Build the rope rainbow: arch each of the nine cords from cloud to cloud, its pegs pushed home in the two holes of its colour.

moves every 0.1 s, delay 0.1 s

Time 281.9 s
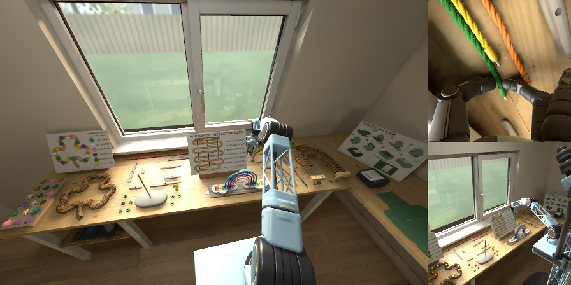C541 R588728484498600494468493405010t500483658i530625657m500516660r470621661e580606386

R499502499
Rt500504500
hold
Rt500503501
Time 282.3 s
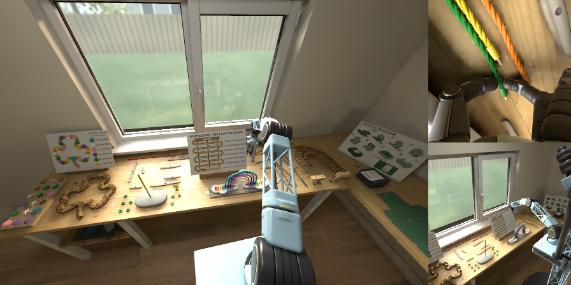C541 R588728484498600494468493405009t500485657i530625657m500517660r470621661e580606386

Rt500503501
Rt500503500m500499500
Rt500504500m500499500
hold
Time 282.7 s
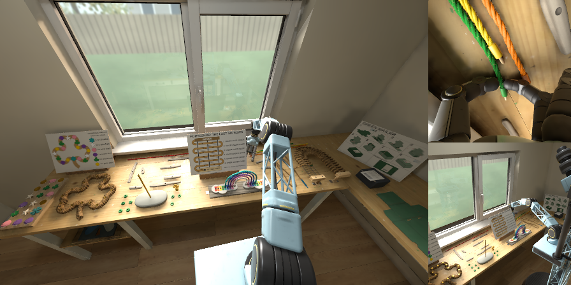C541 R588728484498600494468493405007t500487658i530625657m500518661r470621661e580606386

Rt500504500
Rt500503498i500499501m500491496r500503497
Rt500509494i500496504m500481490r500499500
Rt500514490i500492507m500473483r500496503
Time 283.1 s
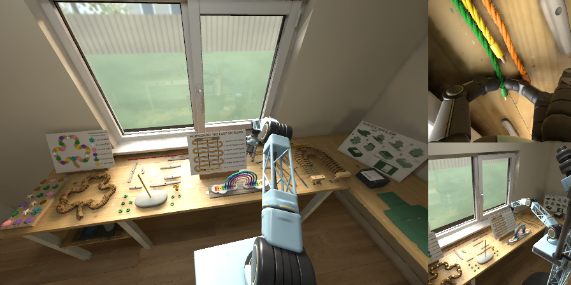C541 R588728484498600494468493405006t500489658i530624657m500519661r470621661e580606386

R500501499t500514490i500491507m500474483r500494505
R500499499t500514490i500492506r500495504
R500494499t500514491i500492506m500476485r500496503
R500486500i500492505
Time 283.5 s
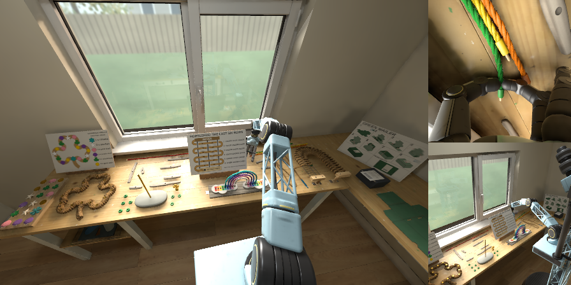C541 R588728484498600493468493405001t500490657i530615665m500514659r470612667e580606386

R500478500i500492505r500497502
R500473500i500493504
R500473500t500515491i500492504
R500478500i500492504r500499500
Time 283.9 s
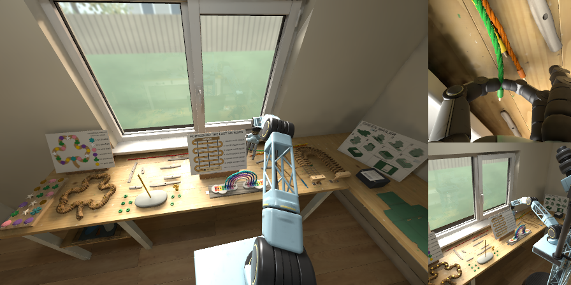C541 R588720484498600493468493405000t500490657i530606671m500514659r470609670e580600385

R499486499i500493504r500499501
Ri500494503m500476484r500497501
R500498500i500495502r500496502
Ri500497501r500497502
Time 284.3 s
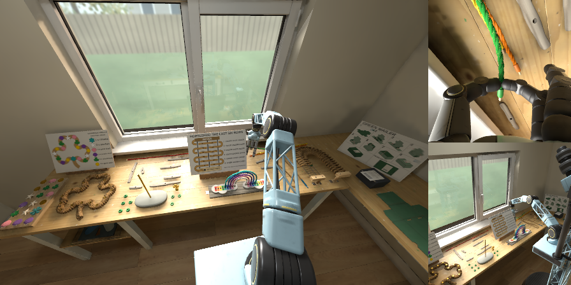C541 R588714484498600493468493405000t500491657i530598675m500514659r470607671e580596384

Rr500495503
hold
Rr500498501
Rr500499500
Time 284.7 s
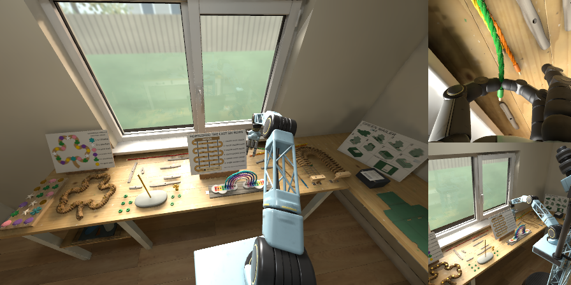C541 R588714484498600493468493405000t500491657i530595676m500514659r470602674e580596384

hold
Rr500499500
Rr500497501
Rr500496502
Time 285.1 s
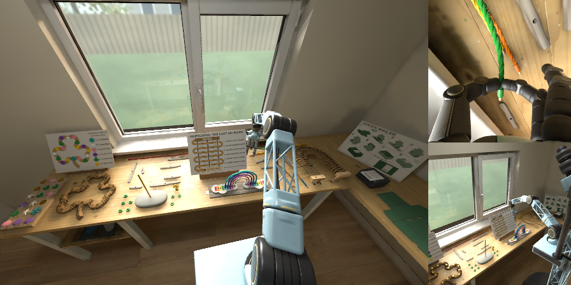C541 R588714484498600493468493405000t500491657i530595676m500514659r470600674e580596384

Rr500496502
Rr500496501
hold
hold
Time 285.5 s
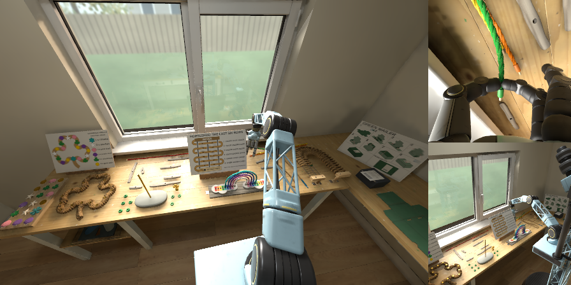C541 R588714484498600493468493405000t500491657i530595676m500514659r470596676e580596384

hold
hold
hold
hold
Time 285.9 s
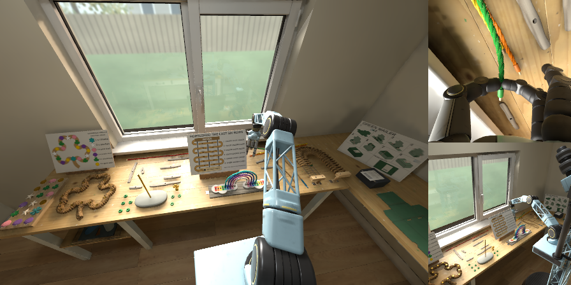C541 R588714484498600493468493405000t500491657i530595676m500514659r470594676e580596384

hold
hold
hold
hold
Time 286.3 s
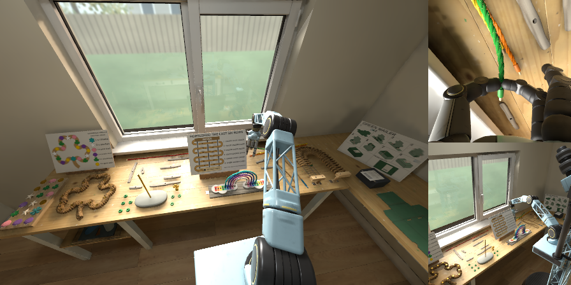C541 R588714484498600493468493405000t500491657i530595676m500514659r470594676e580596384

hold
hold
hold
hold
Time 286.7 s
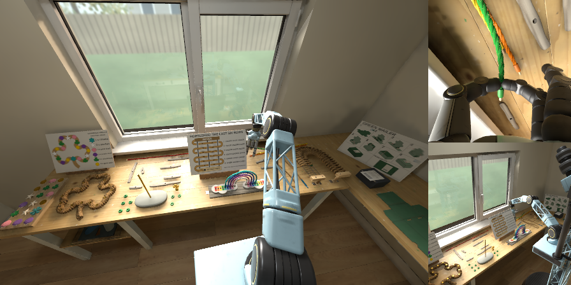C541 R588714484498600493468493405000t500491657i530595676m500514659r470594676e580596384

hold
hold
R500491501500500499500
R500480501500499498500
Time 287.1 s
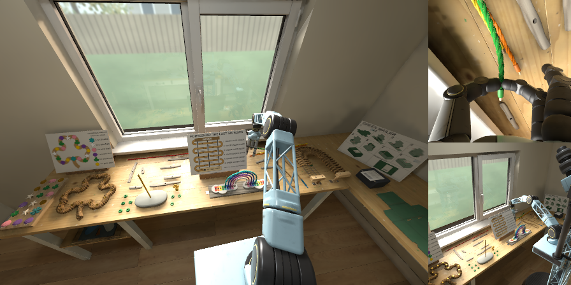C541 R588714484498600493468493405000t500491657i530595676m500514659r470594676e580596384

R500464502499498496500e487483497
R501452502499498493500
R501440504499497491500m500475484
R501433503499496489500
